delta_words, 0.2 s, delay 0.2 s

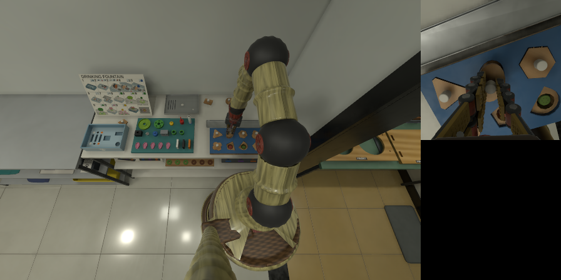R 137 985 510, 0 100 1, 95 1 -30, 15. Base. Camera 1866, 0 91 41, 100 0 0

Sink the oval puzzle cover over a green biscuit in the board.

R right 1 down 17 away 1 tipaway 0 close 6 B500500500
